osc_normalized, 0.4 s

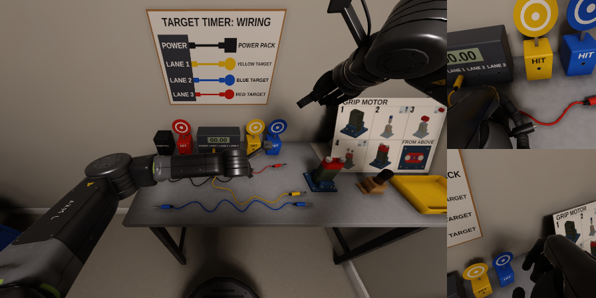R 486 -211 332, 40 39 -83, 70 -71 0, 15, tips 17 26 106, 17 68 107, 6 44 74, -10 40 66, -21 39 59. L 495 -100 35, 5 -44 -90, -95 -29 9, 1, tips 17 -34 106, 18 -57 108, 6 -44 65, -10 -41 58, -22 -41 52. Base. Head 0 38. Camera 114 -2 504, 74 0 -67, 0 -100 0

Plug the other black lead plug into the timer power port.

[0.000, 0.000, 0.000, 0.000, 0.000, 0.000, 0.69, 0.000, 0.000, 0.000, 0.000, 0.000, 0.000, 0.000, 0.000, 0.000, 0.000, 0.000, 0.000, 0.000, 0.000, 0.000, 0.047, 0.302, 0.062, -0.041, 0.053, 0.426, 1.00, 0.000, 0.000, 0.000, 0.000, 0.000, 0.000, 0.000, -0.006, -0.006, -0.003, -0.006, -0.005, 0.000, 0.000, 0.000, 0.000, 0.000, 0.000, 0.000, 0.000]
